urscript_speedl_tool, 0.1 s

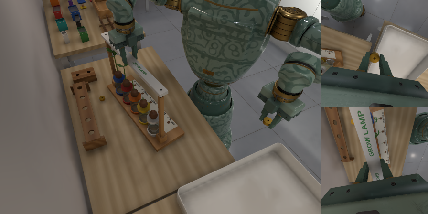R -120 503 672, 1 100 0, 82 -1 57, 33. L 338 560 419, 0 100 0, 52 0 -86, 27. Base. Camera 821, -1 76 65, 100 1 0

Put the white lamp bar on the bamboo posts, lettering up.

speedl(in_tool([-0.004, 0.007, 0.031, 0.00, 0.00, 0.00]), a=5) # right
rq_move(201) # right
speedl(in_tool([0.000, 0.000, 0.000, 0.00, 0.00, 0.00]), a=5) # left
rq_move(211) # left
set_base([0.000, 0.000, 0.00])
